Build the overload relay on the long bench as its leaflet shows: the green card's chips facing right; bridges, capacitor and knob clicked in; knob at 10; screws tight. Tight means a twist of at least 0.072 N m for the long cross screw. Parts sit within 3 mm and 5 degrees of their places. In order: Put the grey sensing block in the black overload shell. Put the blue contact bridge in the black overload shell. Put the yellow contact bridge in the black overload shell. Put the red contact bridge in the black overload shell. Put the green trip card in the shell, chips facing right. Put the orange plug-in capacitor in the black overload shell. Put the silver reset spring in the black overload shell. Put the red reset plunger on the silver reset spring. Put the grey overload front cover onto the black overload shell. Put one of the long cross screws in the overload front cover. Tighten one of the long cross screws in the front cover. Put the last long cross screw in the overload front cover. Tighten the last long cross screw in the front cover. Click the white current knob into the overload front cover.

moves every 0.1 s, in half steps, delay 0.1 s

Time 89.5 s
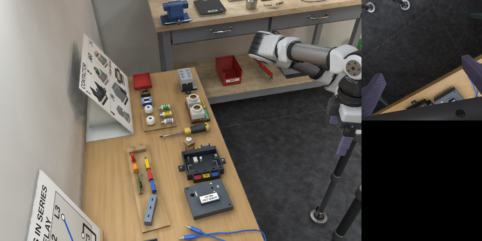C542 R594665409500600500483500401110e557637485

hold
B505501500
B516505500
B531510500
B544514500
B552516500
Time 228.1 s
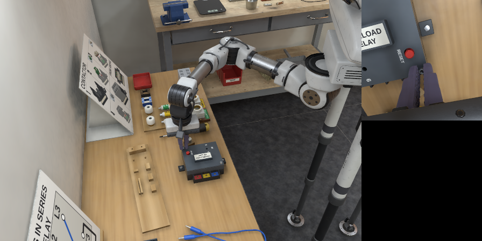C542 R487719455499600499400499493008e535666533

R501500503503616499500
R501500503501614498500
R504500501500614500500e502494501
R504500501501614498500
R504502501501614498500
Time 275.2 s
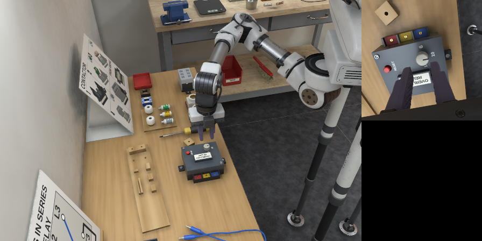C542 R508704454500600500598500518027e545645537

R500442500501500498540
R500460500501500498540e503490497
R500480500500500500540
R500492500500500500540
R500500500500500500540
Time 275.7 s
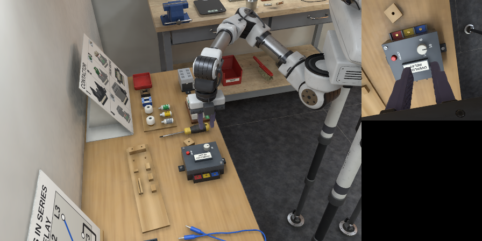C542 R508693454500600500598500518027e547640536

R500502500500500500540
R500502500500500500540
R500500500500500500530
hold
hold
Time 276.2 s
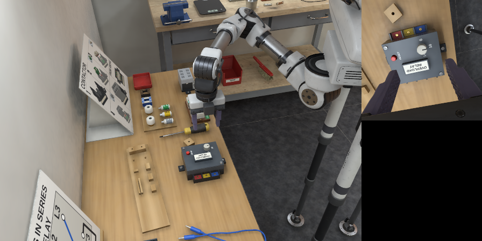C542 R508693454500600500598500518067e547640536

hold
hold
hold
hold
hold
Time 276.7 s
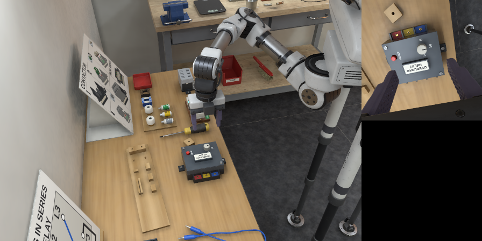C542 R508693454500600500598500518071e547640536

hold
hold
hold
hold
hold
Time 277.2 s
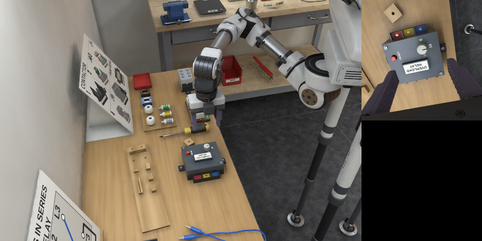C542 R508693454500600500598500518071e547640536

done
